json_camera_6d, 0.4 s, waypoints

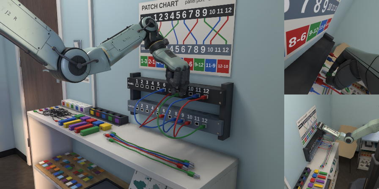R 131 -12 910, 6 96 28, 71 16 -68, 1, tips 20 42 149, 22 72 150, 8 54 77, -14 51 69. Base. Camera 411, 0 -98 -20
{"arm": {"position": [0.131, -0.012, 0.910], "rotation": [0.701, -0.240, 0.672, 0.711, 0.160, -0.685], "gripper": 0.001, "thumb": [0.020, 0.042, 0.149], "index": [0.022, 0.072, 0.150], "middle": [0.008, 0.054, 0.077], "ring": [-0.014, 0.051, 0.069]}, "base": [0.000, 0.000, 0.000]}

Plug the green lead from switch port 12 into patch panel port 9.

{"arm": {"position": [0.135, -0.012, 0.914], "rotation": [0.705, -0.220, 0.674, 0.704, 0.114, -0.701], "gripper": 0.000, "thumb": [0.021, 0.046, 0.147], "index": [0.022, 0.066, 0.149], "middle": [0.008, 0.054, 0.078], "ring": [-0.014, 0.051, 0.069]}, "base": [0.000, 0.000, 0.001]}
